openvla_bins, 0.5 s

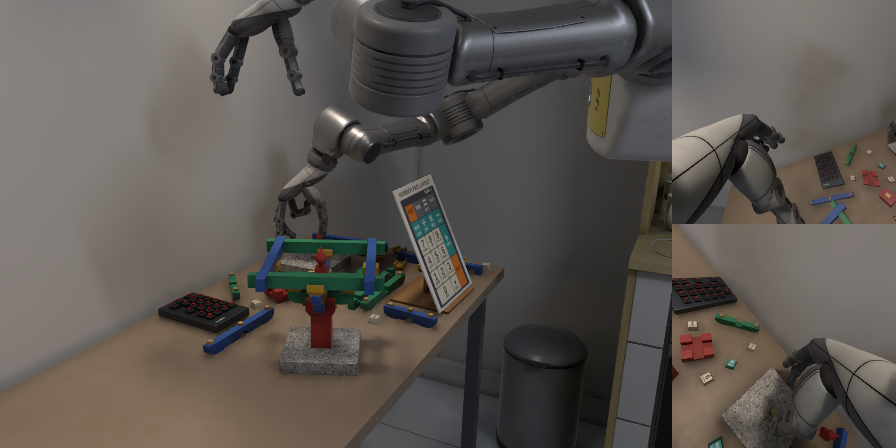R -65 17 1387, 20 95 24, -95 14 27, 67, tips 13 16 134, 25 112 135, 7 86 135, -11 43 72. L -115 -215 1008, 1 96 29, 97 7 -25, 104, tips 9 10 133, 25 -112 135, 6 -113 135, -11 -113 131. Base. Camera 1288, 0 -96 -29

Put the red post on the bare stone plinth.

131 129 100 128 59 116 118 128 133 127 128 123 129 128 124 127 128 128 127 128 128 128 128 128 128 255 128 128 128 128 128 128 128 128 128 128 128 128 128 128 128
